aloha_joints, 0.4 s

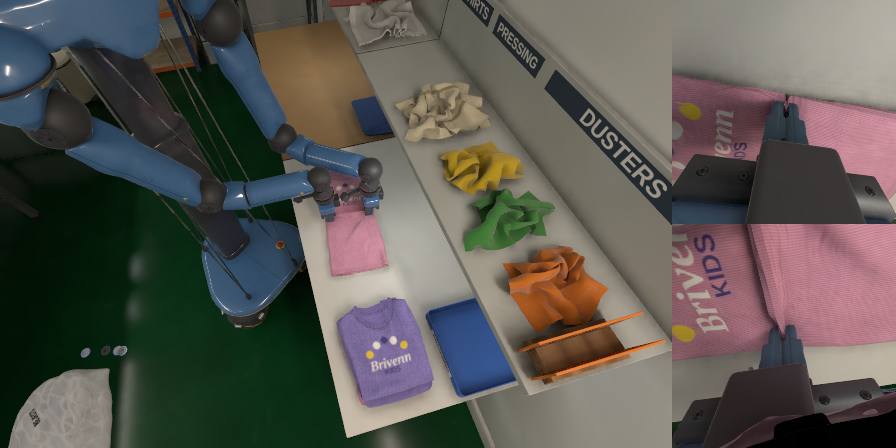R joints -49 24 69 0 -88 2, 424 178 22, 7 7 -100, 73 -69 0, 5. L joints 8 13 85 -1 -97 38, 521 281 23, 2 1 -100, 72 -69 1, 4. Torso joints 716. Base. Camera 830 -284 1002, -33 40 -86, 80 59 -3
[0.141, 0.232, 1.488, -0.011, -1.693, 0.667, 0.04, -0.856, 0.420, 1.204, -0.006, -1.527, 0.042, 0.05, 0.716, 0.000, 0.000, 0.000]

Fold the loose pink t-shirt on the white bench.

[0.104, 0.161, 1.712, -0.077, -1.718, 0.688, 0.06, -0.865, 0.331, 1.466, -0.029, -1.580, 0.055, 0.00, 0.717, 0.000, 0.000, 0.000]
